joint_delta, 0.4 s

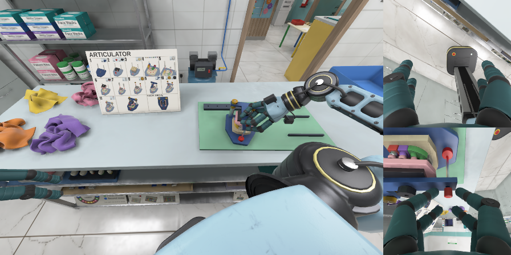R joints 88 136 -89 129 -54 65 29, 293 -406 139, 46 48 -75, -72 70 0, 26, tips 19 -21 131, 19 22 131, -19 16 130, -19 -16 130. L joints 125 65 -101 127 -65 98 -27, 349 216 214, 0 0 -100, 0 -100 0, 112, tips 19 66 131, 19 -66 131, -19 -66 131, -19 66 131. Torso joints 677. Base. Head -33 50. Camera 116 -43 513, 54 -35 -76, -55 -84 0

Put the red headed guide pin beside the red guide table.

R500500511500505507505502t500497500i500499500m500505501r500495501
